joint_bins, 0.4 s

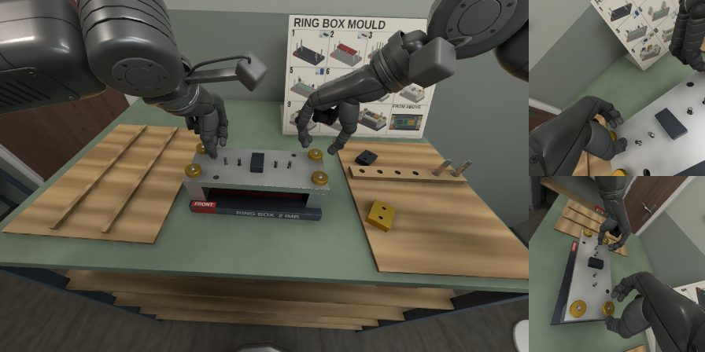R joints 138 51 -95 106 112 -66 3, 509 -140 118, 0 0 -100, 59 81 0, 34, tips 15 23 124, 24 71 126, 7 72 125, -10 40 66, -22 39 60. L joints 133 32 -91 108 80 -82 70, 538 60 97, 0 1 -100, -99 14 0, 24, tips 14 -27 124, 24 -65 125, 6 -66 125, -10 -40 66, -21 -39 60. Torso joints 110. Base. Head -4 30. Camera 229 -9 334, 68 -7 -73, -7 -100 2

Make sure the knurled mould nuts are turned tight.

128 128 128 128 128 128 128 89 128 128 128 128 128 128 128 128 128 128 128 128 128 128 128 125 152 130 132 128 130 108 64 128 128 128 128 127 128 128 128 128 128 128 128 128 128 128 128 128 128 128 128 128
